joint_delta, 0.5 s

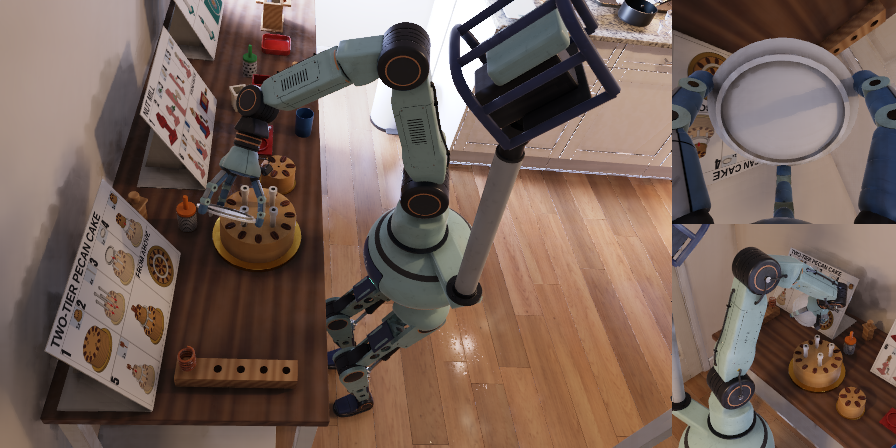R joints 22 7 115 58 59 -149, 457 3 230, 35 60 -72, -15 79 59, 134, tips 0 -76 147, 65 37 147, -64 37 148. Torso joints 268. Base. Camera 545 846 1181, -26 -61 -75, -96 24 14

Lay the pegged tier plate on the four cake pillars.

R493474494378477587485t500512503i486491503m514492503
